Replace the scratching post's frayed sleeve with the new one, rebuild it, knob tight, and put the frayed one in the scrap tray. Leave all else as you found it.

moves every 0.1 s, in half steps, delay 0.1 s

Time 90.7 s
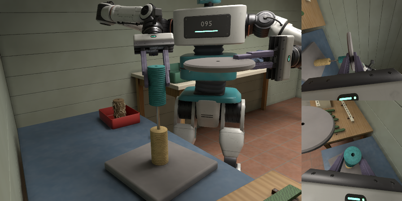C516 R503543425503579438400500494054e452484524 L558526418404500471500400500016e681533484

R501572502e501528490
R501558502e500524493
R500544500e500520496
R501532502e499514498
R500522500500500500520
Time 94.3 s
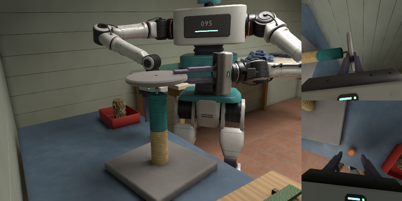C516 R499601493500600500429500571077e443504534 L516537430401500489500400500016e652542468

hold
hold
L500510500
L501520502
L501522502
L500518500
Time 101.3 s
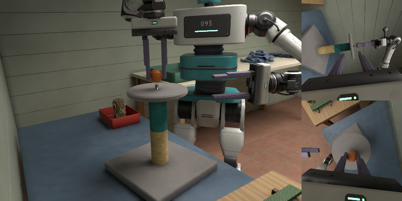C516 R502538429500600500400500503036e482481501 L547548434401500489500400500054e672549488

R501514502
R498518501
R499518498
R500516500
R500514500
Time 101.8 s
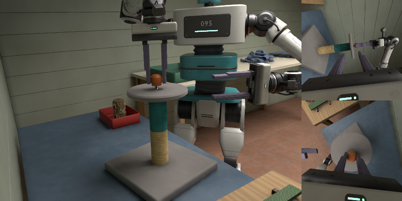C516 R502542429500600500400500503036e481483501 L547548434401500489500400500054e672549488

R500508500
hold
hold
R500502500500544500500
R500502500500590500500
R500502500500606500500e503490501
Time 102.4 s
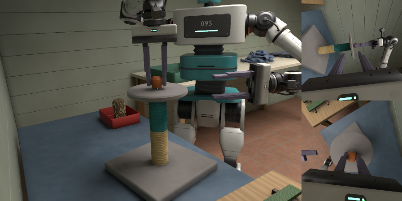C516 R502543429500600500401500516036e481483501 L547548434401500489500400500054e672549488

R500502500500606500500
R500502500500606500500
R500502500500606500500
R498502501500606500500
R498502501500606500500
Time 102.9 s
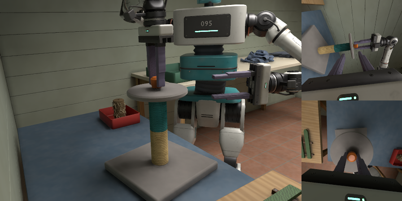C516 R502543429500600500451500587036e481482501 L547548434401500489500400500054e672549488

R498502501500606500500
R498502501500606500500
R498502501500606500500e502488503
R498502501500606500500
R498502504500606500500
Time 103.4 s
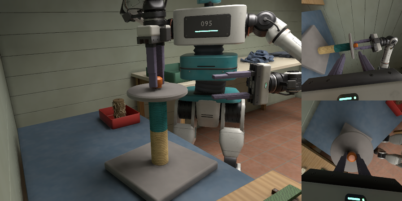C516 R502543429500600500556500583036e482480501 L547548434401500489500400500054e672549488

R498502504500606500500
R499502503500606500500
R499502503500606500500
R499502503500606500500
R500502504500606500500
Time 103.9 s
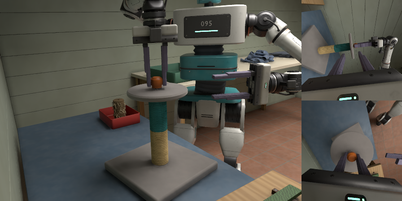C516 R502543429500600500600500497036e483478502 L547548434401500489500400500054e672549488

R500502504500606500500
R500502504502606499500e507488500
R500502504502606499500
R502502503500606500500
R502502503502606499500
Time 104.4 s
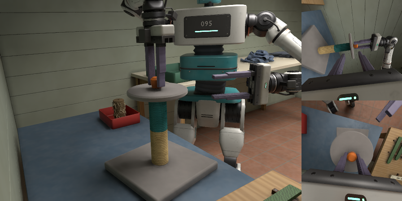C516 R502543429500600500551500414036e484475502 L547548434401500489500400500054e672549488

R502502503502606499500
R502502503502606499500
R501502502502598499514
R501502502500562500500
hold
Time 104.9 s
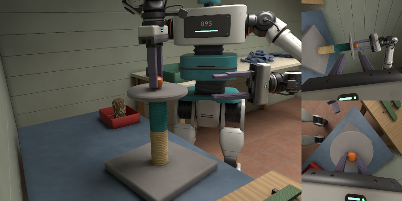C516 R502543429500600500456500410036e485473502 L547548434401500489500400500054e672549488

hold
hold
R502500499500500500500
R502500499500494500500
R500500500500456500500
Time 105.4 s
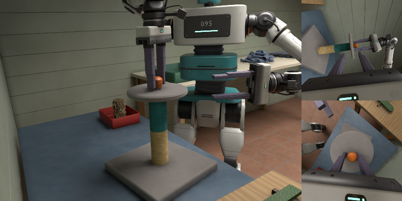C516 R502544429500600500448500415050e485473502 L547548434401500489500400500054e672549488

R500500500500414500500
R500500500500396500500
R500500500500394500500
R498500501500394500500
R497500499500394500500e499504498
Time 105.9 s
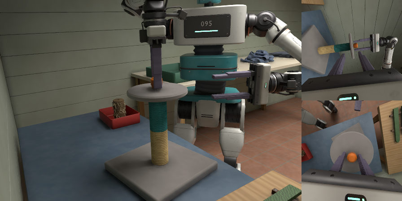C516 R502544429500600500518500402050e484475502 L547548434401500489500400500054e672549488

R499500498500394500500
R502498499500394500500
R500500500500394500500
R500500500500394500500
R500500500500394500500
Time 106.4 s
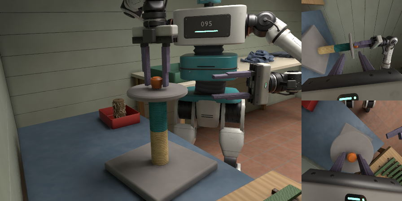C516 R502543429500600500589500454050e483477502 L547548434401500489500400500054e672549488

R500500500500394500500
R500500500500396500500
R500500500500396500500
R500500500500394500500
R500500500500394500500
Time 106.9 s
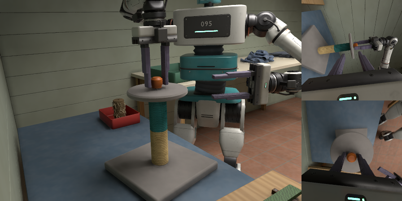C516 R502543429500600500581500558050e482480502 L547548434401500489500400500054e672549488

R500500500500394500500e498498501
R500500500500394500500
R500498500500394500500
R500500500500394500500
R500500500500394500500
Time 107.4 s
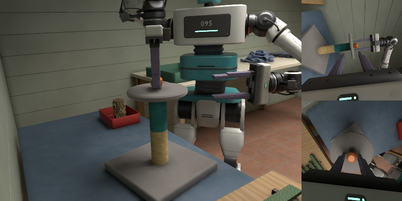C516 R502543429500600499494501600050e481481502 L547548434401500489500400500054e672549488

R500500500501394502500
R500500500500394500500
R500500500500394500500
R500500500500394500500
R500500500500402500500
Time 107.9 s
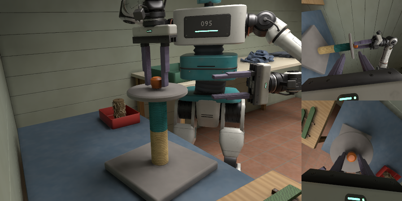C516 R502543429501600500412501548050e480483501 L547548434401500489500400500054e672549488

R500500500500438500500
R500500500
hold
R500500500501500502474
R500500500
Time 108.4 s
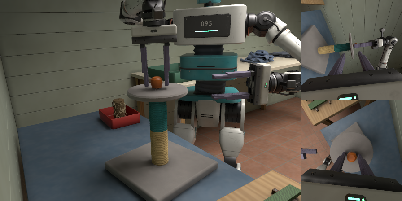C516 R502543429501600500400501503050e480484501 L547548434401500489500400500054e672549488

hold
hold
hold
hold
R500500500500546500490
R500500500500590500500
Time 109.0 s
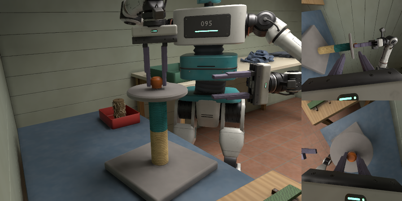C516 R502543429500600500400500502036e481484501 L547548434401500489500400500054e672549488

R500500500500604500500
R500500500500606500500e500488504
R500500500500606500500
R500500500500606500500
R498500501500606500500
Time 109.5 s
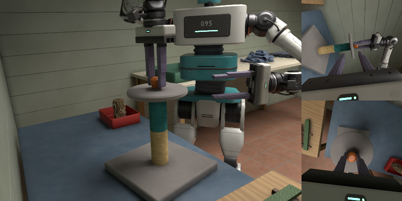C516 R502543429500600500443500582036e481482501 L547548434401500489500400500054e672549488

R498500501500606500500
R498500501500606500500
R498500501500606500500
R498500501501606502500
R498500501501606502500
